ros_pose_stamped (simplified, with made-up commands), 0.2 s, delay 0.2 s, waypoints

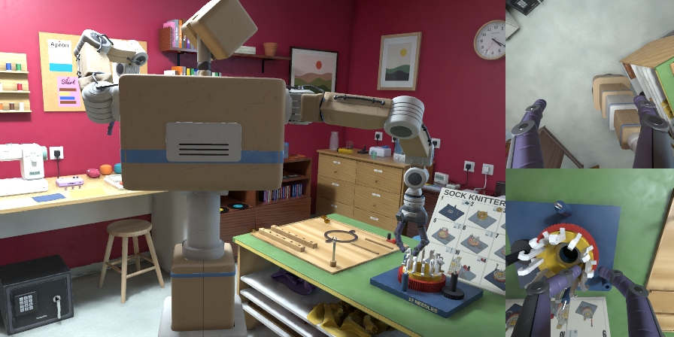R -15 -647 893, 0 0 -100, 86 51 0, 23, tips 0 -21 146, 0 19 147. L 453 279 1206, 0 0 -100, 0 -100 0, 126, tips 0 75 146, 0 -74 147. Base. Camera -1189 4 1380, 97 -12 -19, -12 -99 2
right_pose: {position: {x: -0.0153, y: -0.6472, z: 0.8932}, orientation: {x: 0.493, y: 0.870, z: -0.001, w: 0.001}}
right_gripper: {position: 0.0234}
right_thumb: {thumb_x: 0.0000, thumb_y: -0.0206, thumb_z: 0.1460}
right_index: {index_x: 0.0000, index_y: 0.0194, index_z: 0.1467}
left_pose: {position: {x: 0.4531, y: 0.2794, z: 1.2055}, orientation: {x: -1.000, y: 0.000, z: 0.001, w: 0.001}}
left_gripper: {position: 0.1261}
left_thumb: {thumb_x: 0.0000, thumb_y: 0.0746, thumb_z: 0.1460}
left_index: {index_x: 0.0000, index_y: -0.0741, index_z: 0.1465}
base: {forward: 0.0000, left: 0.0000, turn_left: 0.000}

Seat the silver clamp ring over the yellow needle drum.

right_pose: {position: {x: -0.0157, y: -0.6480, z: 0.9085}, orientation: {x: 0.489, y: 0.872, z: 0.002, w: -0.002}}
right_gripper: {position: 0.0232}
right_thumb: {thumb_x: 0.0000, thumb_y: -0.0210, thumb_z: 0.1460}
left_pose: {position: {x: 0.4532, y: 0.2795, z: 1.2060}, orientation: {x: -1.000, y: 0.000, z: 0.001, w: 0.001}}
base: {forward: 0.0003, left: 0.0002, turn_left: 0.000}
